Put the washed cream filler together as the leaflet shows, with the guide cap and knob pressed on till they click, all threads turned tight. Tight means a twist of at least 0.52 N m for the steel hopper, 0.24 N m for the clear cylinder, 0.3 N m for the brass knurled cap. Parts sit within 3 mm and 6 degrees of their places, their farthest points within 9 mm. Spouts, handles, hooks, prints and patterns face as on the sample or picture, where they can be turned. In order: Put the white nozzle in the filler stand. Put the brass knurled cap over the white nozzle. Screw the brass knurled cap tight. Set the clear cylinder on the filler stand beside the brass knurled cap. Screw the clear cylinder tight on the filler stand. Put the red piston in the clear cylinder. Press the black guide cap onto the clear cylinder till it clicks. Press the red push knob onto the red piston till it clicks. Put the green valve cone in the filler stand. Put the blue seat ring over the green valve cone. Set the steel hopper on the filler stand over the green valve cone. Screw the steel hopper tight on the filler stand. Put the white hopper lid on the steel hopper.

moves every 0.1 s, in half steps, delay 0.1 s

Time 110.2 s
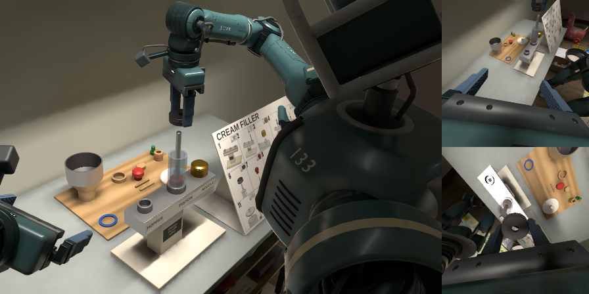C531 R484598441500600501451499587052e530563496 L444595353509556583593524474110e486609268

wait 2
R498502487498500501500
R499506474
R499508465499500503500
R499508465
R500512476
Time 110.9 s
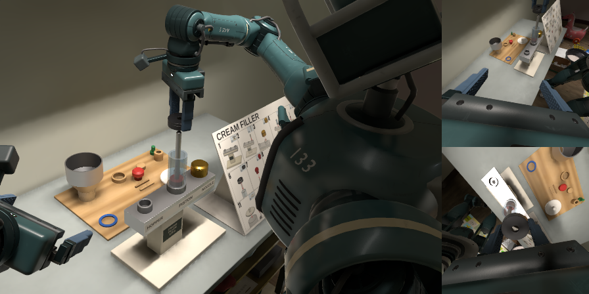C531 R483600436499600500451499587052e526562495 L444595353509556583593524474110e486609268

R499518489
R499528498
R500538500
R500546500
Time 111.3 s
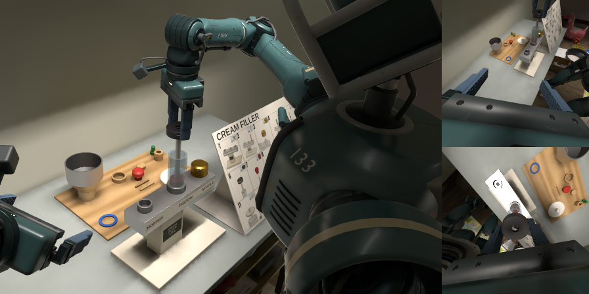C531 R483604434499600500451499587052e525564495 L444595353509556583593524474110e486609268

R500550500
R500542500
R501532502
R500516500
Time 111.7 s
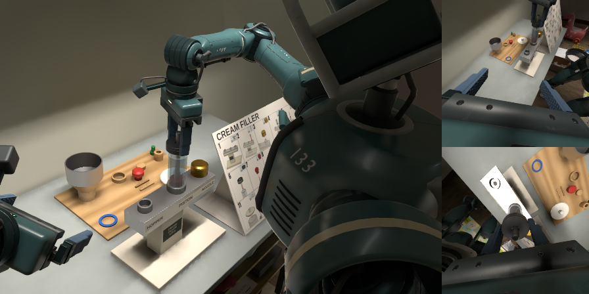C531 R483614434499600500451499587052e526568495 L444595353509556583593524474110e486609268

hold
hold
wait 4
R500502500
R501502502501500502500
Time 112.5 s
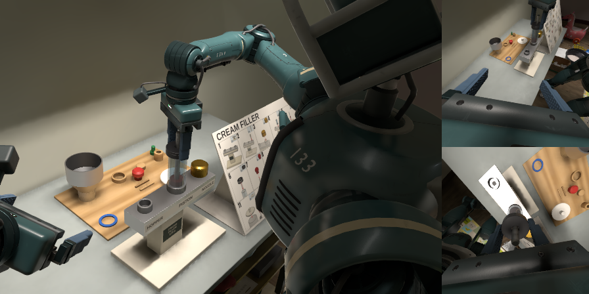C531 R483615434499600500451499587052e526568495 L444595353509556583593524474110e486609268

R503506501
R502510499
R500516500
R500520500
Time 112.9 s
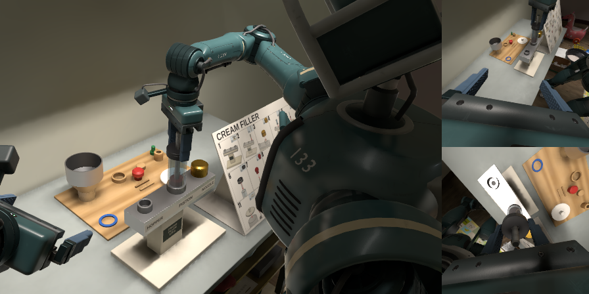C531 R484617434498600501451499587052e526569496 L444595353509556583593524474110e486609268

R500522500
R500524500
R501534502
R501540502
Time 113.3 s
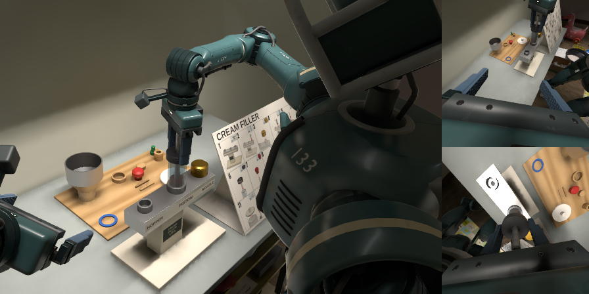C531 R483619434497600501451498587052e526569496 L445595353509555583593524474110e486609268

R501540502
hold
hold
hold
R501528502
